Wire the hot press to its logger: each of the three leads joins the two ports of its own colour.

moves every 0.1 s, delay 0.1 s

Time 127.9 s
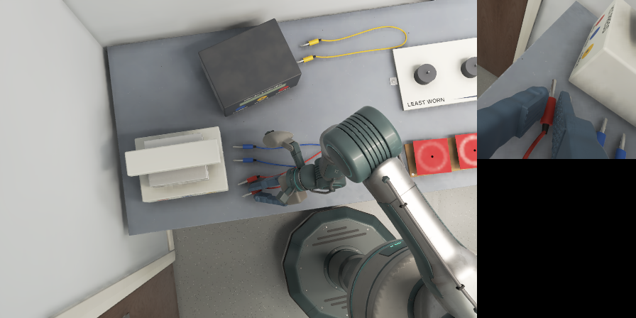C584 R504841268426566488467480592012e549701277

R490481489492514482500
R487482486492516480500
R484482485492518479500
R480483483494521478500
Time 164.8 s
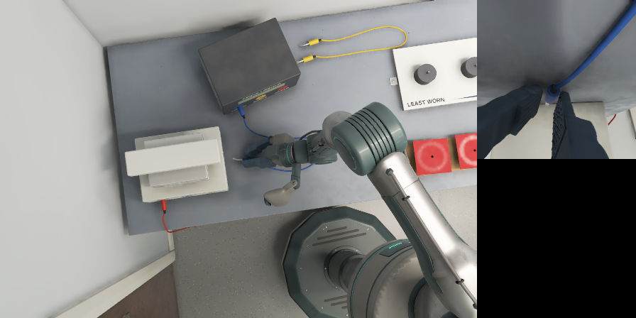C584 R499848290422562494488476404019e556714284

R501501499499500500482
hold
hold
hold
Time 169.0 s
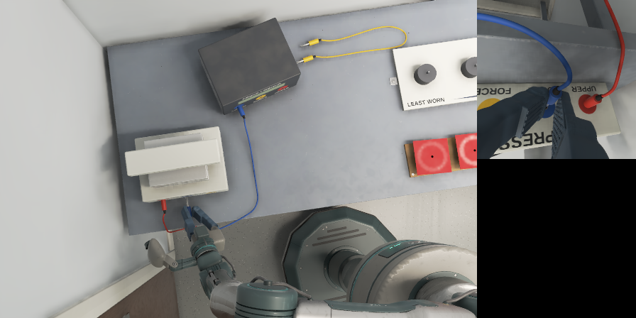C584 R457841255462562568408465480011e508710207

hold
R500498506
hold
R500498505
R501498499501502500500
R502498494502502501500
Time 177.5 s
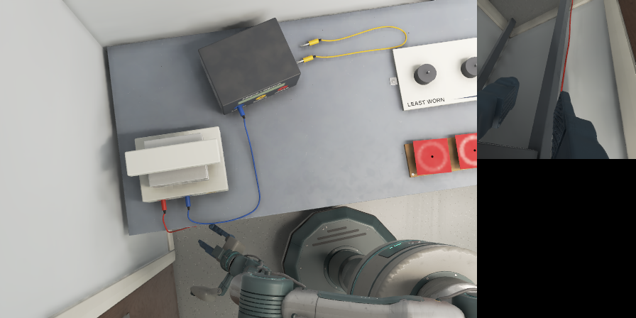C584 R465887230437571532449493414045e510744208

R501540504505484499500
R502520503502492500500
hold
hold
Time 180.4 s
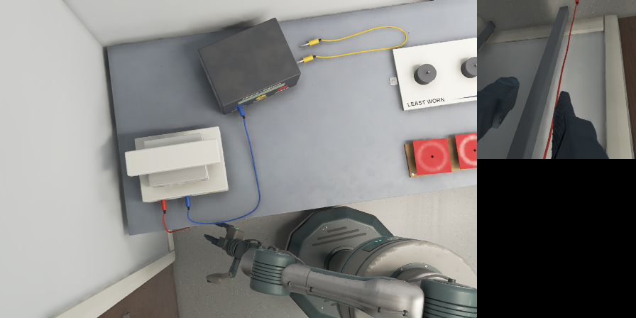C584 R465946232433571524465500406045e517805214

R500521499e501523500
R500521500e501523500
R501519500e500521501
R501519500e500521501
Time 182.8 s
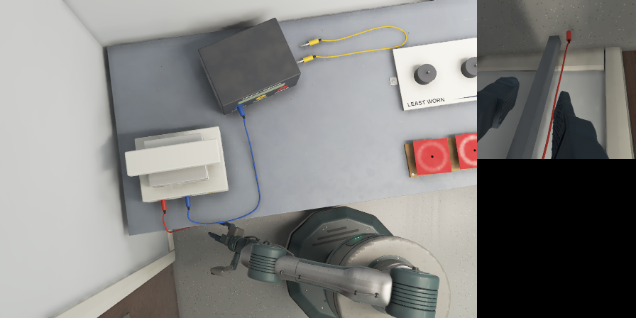C584 R465998232433571524465500406045e516858215

R500503500
hold
hold
hold
R488499499
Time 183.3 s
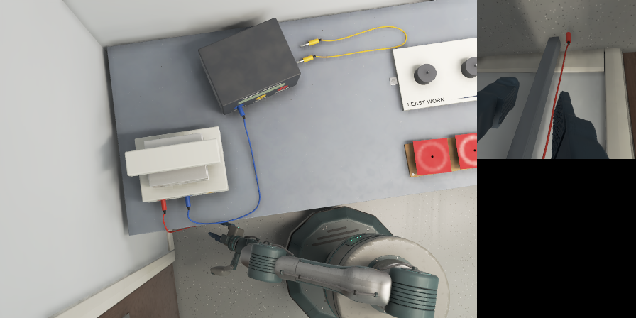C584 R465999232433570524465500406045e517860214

R475500499
R468500499
R469500499500499499500
R468498499
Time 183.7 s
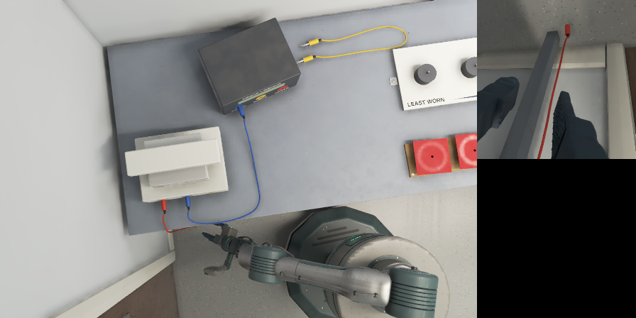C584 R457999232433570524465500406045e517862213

R470498499
R482499499
hold
hold
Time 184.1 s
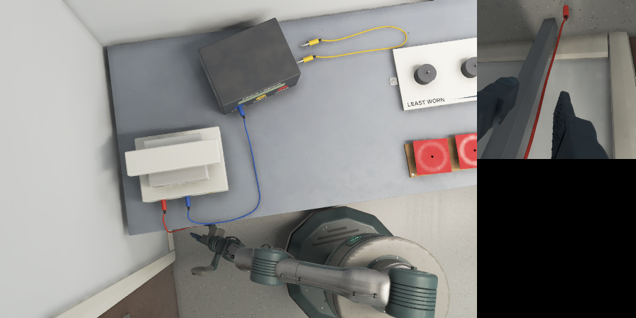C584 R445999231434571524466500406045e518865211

R500498500
R499498500500500500496
R493498504
R487498508501500500492
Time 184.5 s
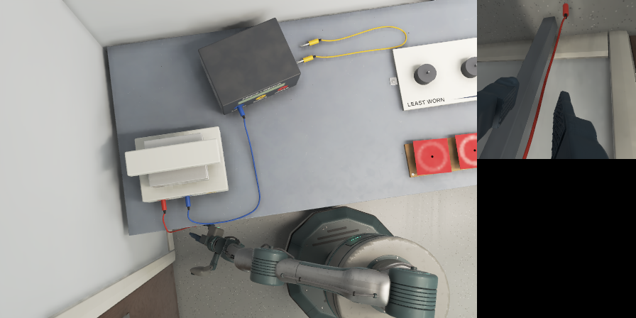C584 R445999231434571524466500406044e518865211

R483497511
R484498510500500500484
R489498511
R496498510
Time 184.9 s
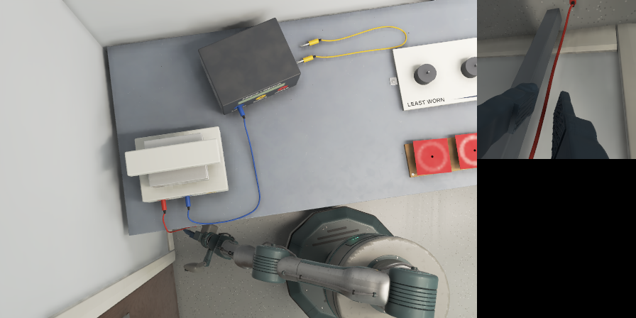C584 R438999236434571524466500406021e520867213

R500498506
R501498502
hold
R501498500500500501480
hold
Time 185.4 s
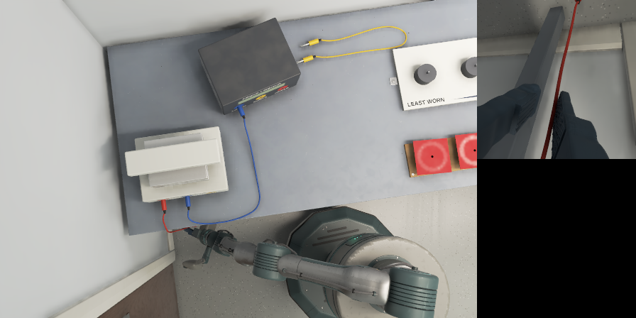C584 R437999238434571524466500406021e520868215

hold
hold
hold
hold
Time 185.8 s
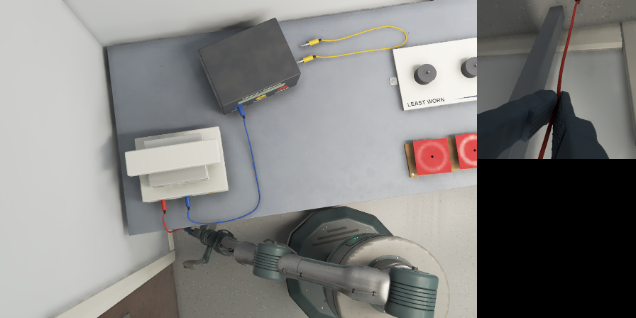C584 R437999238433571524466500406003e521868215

hold
hold
hold
hold
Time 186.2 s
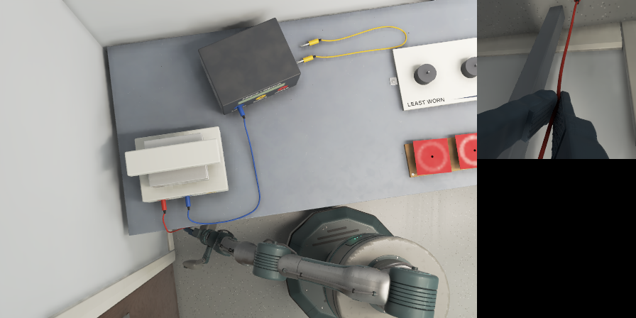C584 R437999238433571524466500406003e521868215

hold
R505488497500498499500
R510478493500496499500
R512469491500494500500
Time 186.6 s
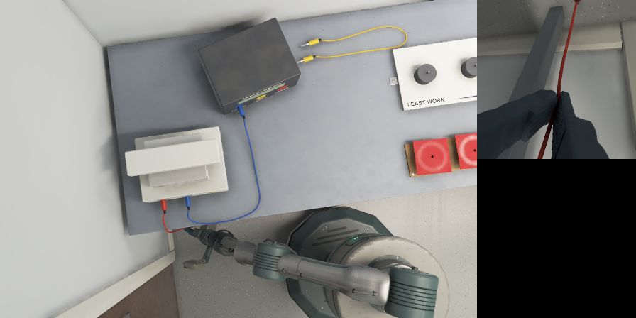C584 R439997237433571523468500405003e518862216

R515468490500494499500
R516464489500493499500
R516460488500492499500
R516458488499492499500
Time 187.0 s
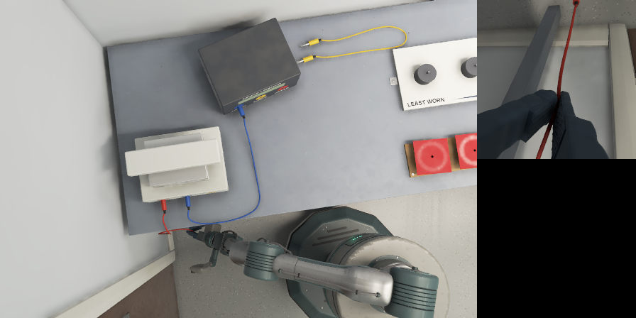C584 R445985233432572517476500403003e512844218

R516455488499492499500
R516453487500492499500
R515451487500491499500
R514450487500491499500
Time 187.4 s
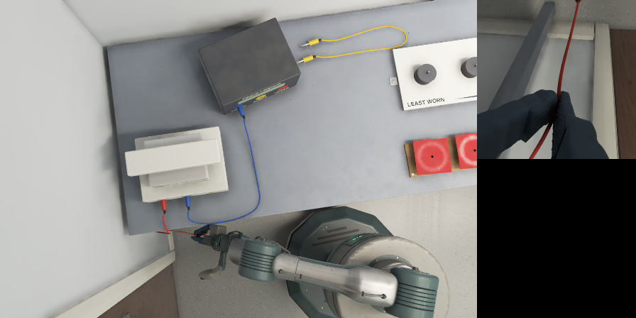C584 R451967228432573509487500401003e510824220

R514449488500491499500
R514447488500490499500
R513446488499490499500
R512444489499491499500
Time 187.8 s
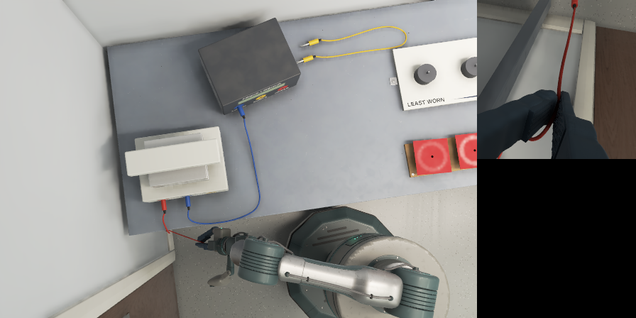C584 R457946223432574500501500400003e512802221

R511444490500492499500
R511443491500492500500
R511442491500492500500
R511441493500494500500
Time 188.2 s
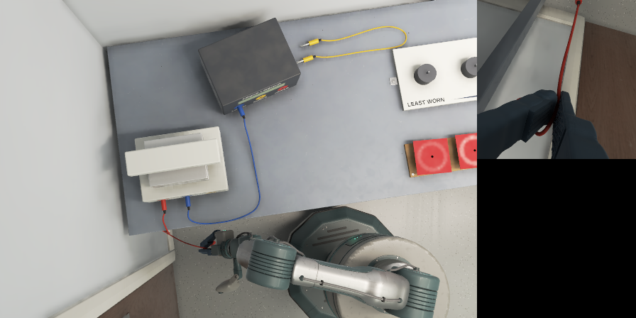C584 R461927220433574493510500401003e516785221

R511441494500495499500
R511442496500496500500
R511441497500496500500
R512441498500497500500
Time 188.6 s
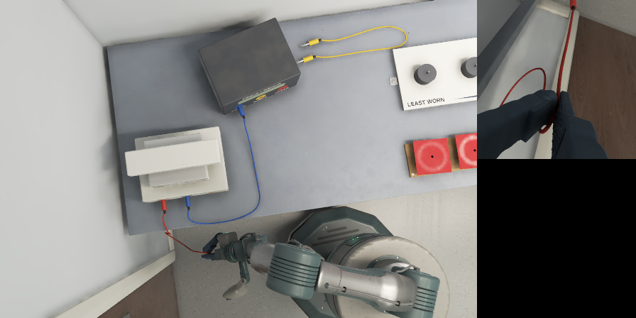C584 R466904217434574488518500402003e528763220

R512441498500497500500
R512442499500497500500
R512442500500497500500
R514443501
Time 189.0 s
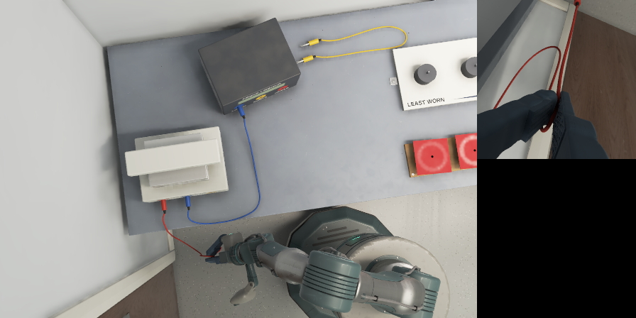C584 R471881217435574485522500402003e545744217

R514444502500498500500
R514446502
R514449502500498500500
R514453502
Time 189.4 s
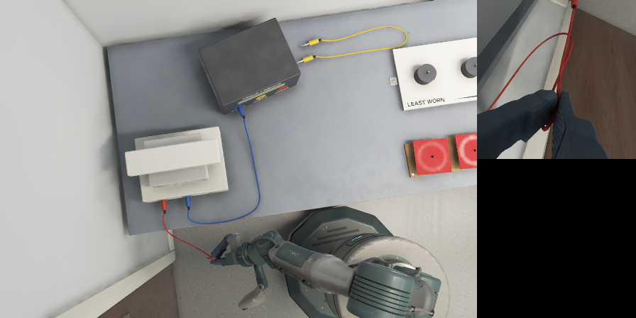C584 R477856218435574483525500403003e571727211

R514455501
R514456501
R515455501
R517454502
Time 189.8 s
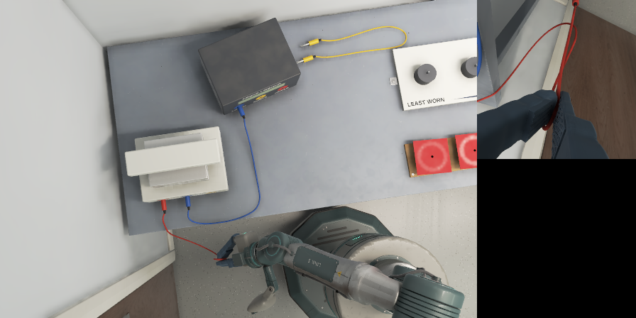C584 R483837218435574483526500403003e589721205

R518452503500500501500
R520450504500501501500
R522448506
R523449508500501501500
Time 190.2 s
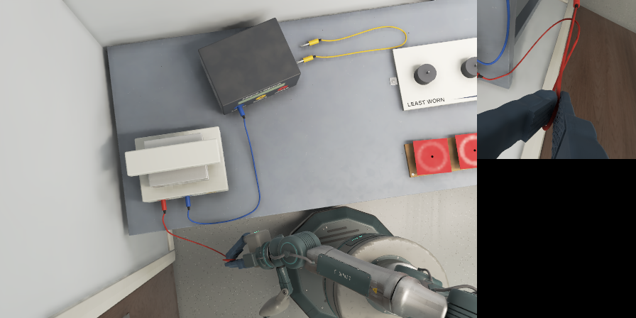C584 R489821220435574483525500403003e603719200

R524451512500501501500
R525453515500502501500
R524457517500502501500
R516473511
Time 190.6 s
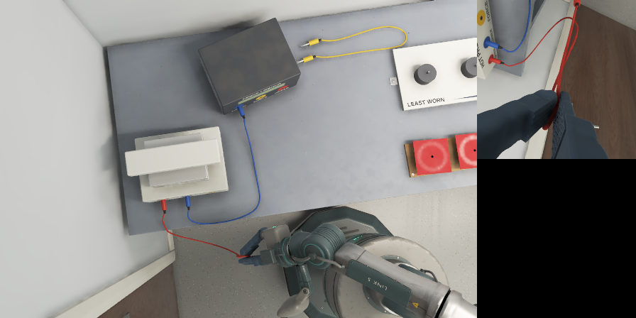C584 R499801224433573484524500403003e619720192

R506490504
hold
R499499500
hold
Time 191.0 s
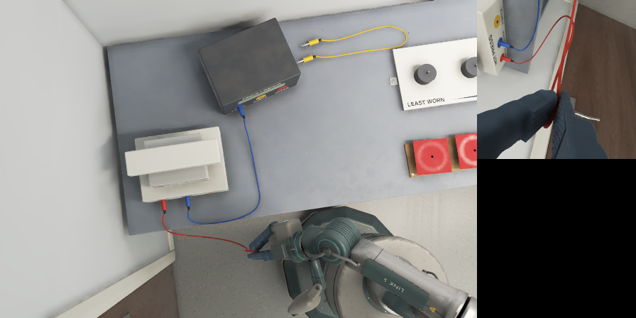C584 R503794227433573485523500403003e623720189

hold
R501499499
R503496502
R512484512499501501500
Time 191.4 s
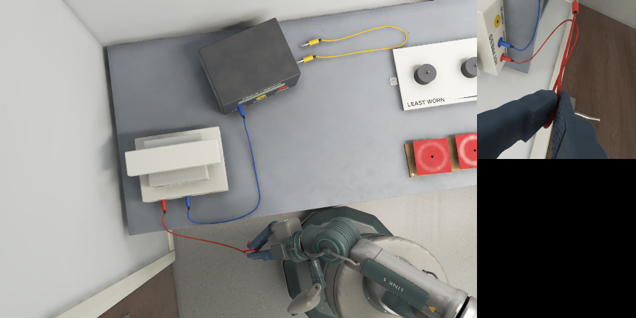C584 R503794228433573485523500403003e623720189

R521471523499502502500
R525467530500503502500
R524471534500503502500
R521476537500504501500
